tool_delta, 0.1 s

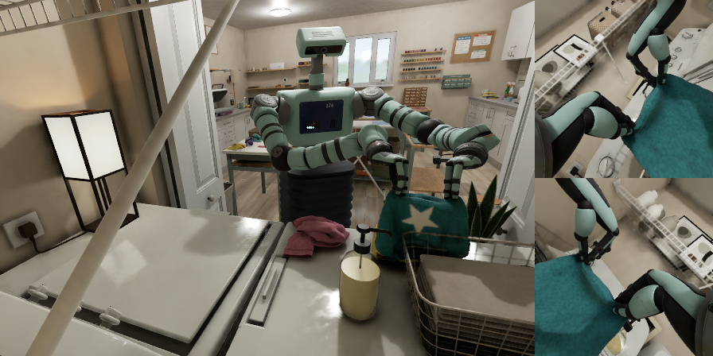R 291 257 550, -7 79 -61, 5 -61 -79, 0, tips 13 33 105, 17 45 106, 4 46 105. L 386 257 516, -35 79 -50, 61 60 52, 0, tips 10 -37 105, 19 -40 105, 3 -49 105. Base. Camera 470, -2 35 94, 100 6 0

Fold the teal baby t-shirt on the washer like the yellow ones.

R499499502t502524489i499481491m500493496 L501501503t505478489i496515492m501508496
